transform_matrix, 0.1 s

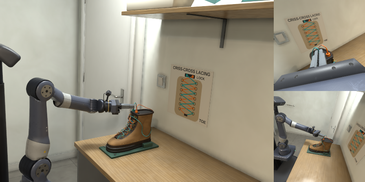R 590 8 244, 90 -43 1, -43 -90 -1, 3. Base. Camera -205 -1167 642, 56 80 -21, 83 -56 6
matrix: -0.013 -0.428 0.904 0.590 -0.003 -0.904 -0.428 0.008 1.000 -0.009 0.010 0.244; gripper: 0.003
base: 0.000 0.000 0.000

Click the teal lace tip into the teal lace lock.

matrix: 0.008 -0.430 0.903 0.590 -0.010 -0.903 -0.430 0.007 1.000 -0.006 -0.011 0.240; gripper: 0.000
